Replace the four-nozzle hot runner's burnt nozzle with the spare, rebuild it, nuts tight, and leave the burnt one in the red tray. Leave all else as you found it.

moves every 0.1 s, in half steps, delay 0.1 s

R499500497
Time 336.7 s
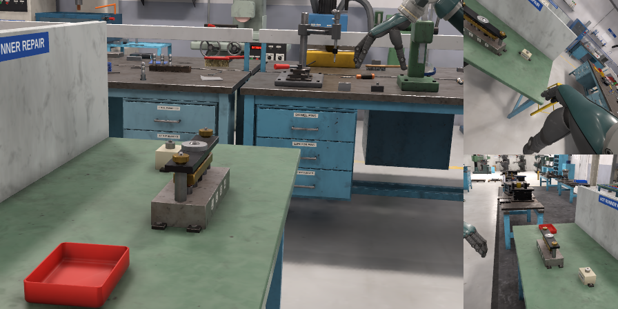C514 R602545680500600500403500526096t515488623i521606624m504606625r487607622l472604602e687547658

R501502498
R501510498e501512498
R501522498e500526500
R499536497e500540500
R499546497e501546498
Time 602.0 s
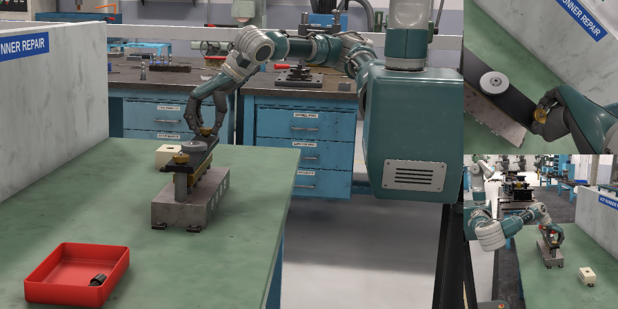C514 R489578619500600499403500525023t514529624i521567625m504567625r488561622l472564609e574533667

R498500499502618497500
R500500500502620497500e394432450
R500500500502622497500e398436440
R502500501500624496500
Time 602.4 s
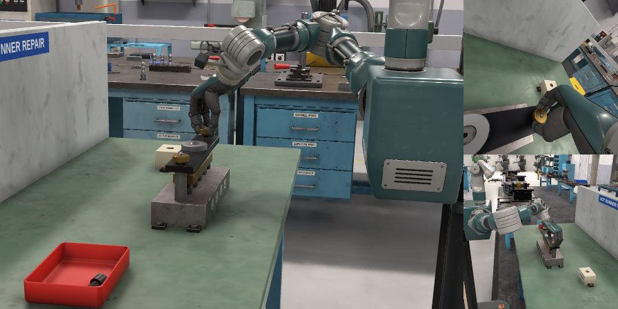C514 R488578619499600499451501587023t515529624i521567625m504567625r488561622l472564609e554520657

R502502501500622496500e419456437
R502500501500622496500e433460441
R503500502500622496500e446458443
R502500501499610497500t501512497i500494499m501495499
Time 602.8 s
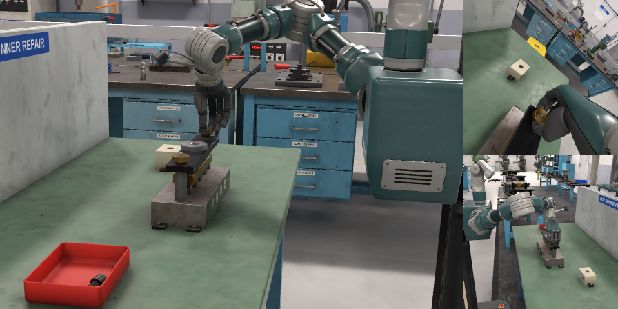C514 R488578620499600499532501595023t515529624i521566625m504567625r488561622l472564609e540512645

R503498499501570498500t500503500i500498500m500499500
R503500499500530500500t500499500i500501500m500501500r500501500l500501500
R504500498500508500500t500499500i500501500m500501500r500502500l500502500
R502500497500488500500t500499500i500502500m500502500r500503500l500503500
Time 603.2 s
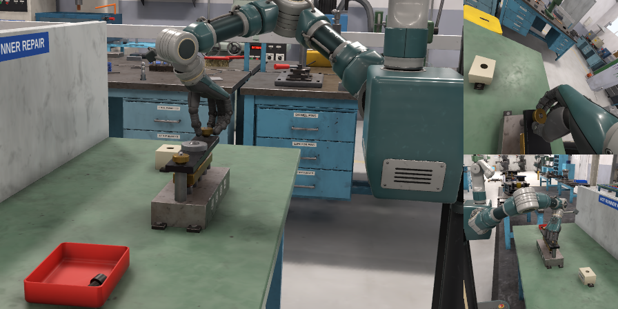C514 R488578620500600499568501573026t514526624i521567625m504568625r488562622l472565609e538511643

R502500497500444500500t500499500i500503500m500503500r500503500l500503500e517492506
R502498497499404502500t500495500i500505500m500505500r500507500l500507500
R503498495499382502500t501495500r500510500l500509500
R503498495499378502500t501495500e564512548
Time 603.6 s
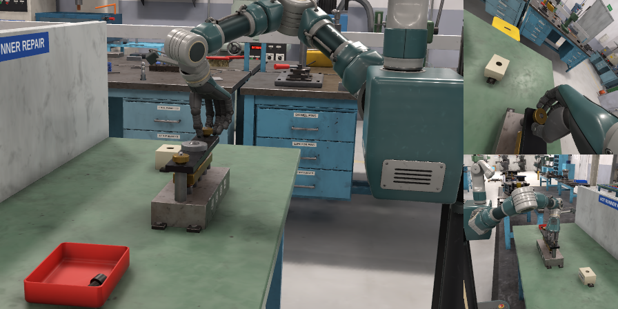C514 R488578620500600499531501595034t514523624i521572625m504572626r488568622l472571610e544511647

R502500494501378503500t501498500
R503498495501380503500
R503500495499380502500e597576571
R503498495499380502500
